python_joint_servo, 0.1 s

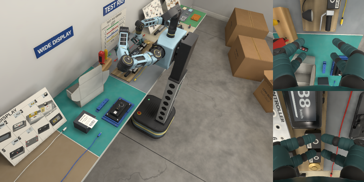R joints 74 49 -80 117 -101 93 -113, 412 -157 103, 1 0 -100, 100 0 1, 9, tips 19 -13 109, 19 12 109, -19 13 109, -19 -12 109. L joints 118 72 -97 131 -70 99 -118, 343 241 253, 0 0 -100, -100 -2 0, 57, tips 19 37 131, 19 -37 131, -19 -37 131, -19 37 131. Torso joints 675. Base. Camera -323 1400 1299, 26 -62 -74, -86 -49 11
right.servo_j([1.290, 0.863, -1.392, 2.051, -1.755, 1.620, -1.974])
right.gripper.move(0.009)
right.move_thumb(0.019, -0.013, 0.109)
right.move_index(0.019, 0.012, 0.109)
right.move_middle(-0.019, 0.013, 0.109)
right.move_ring(-0.019, -0.012, 0.109)
left.servo_j([2.068, 1.249, -1.685, 2.290, -1.221, 1.734, -2.061])
left.gripper.move(0.057)
left.move_thumb(0.019, 0.037, 0.131)
left.move_index(0.019, -0.037, 0.131)
left.move_middle(-0.019, -0.037, 0.131)
left.move_ring(-0.019, 0.037, 0.131)
torso.move(0.675)
base.move(0.000, 0.000, 0.000)

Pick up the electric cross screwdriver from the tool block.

right.servo_j([1.290, 0.863, -1.392, 2.050, -1.756, 1.620, -1.974])
left.servo_j([2.067, 1.249, -1.685, 2.290, -1.221, 1.734, -2.062])
